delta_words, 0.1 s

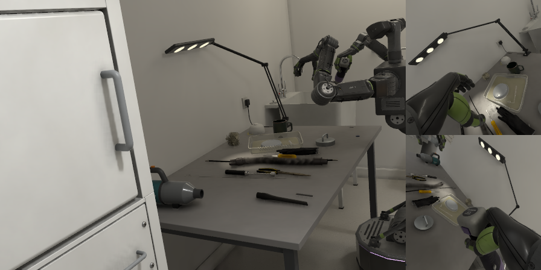R 800 321 2509, -22 97 0, -97 -22 5, 14, tips 17 28 124, 21 60 125, 4 54 123, -12 63 121, -27 67 109. L 506 280 2178, -19 96 22, 65 29 -70, 70, tips 15 -4 124, 21 -89 125, 4 -90 125, -12 -90 122, -28 -92 108. Base. Camera 713, -3 23 97, 99 14 0

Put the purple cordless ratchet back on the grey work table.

R left 3 down 1 near 12 tipaway 1 ccw 8 tipright 1 close 14t491514496i500496499m500499499r500498499l501496499 L near 1 tipaway 0 B500500500
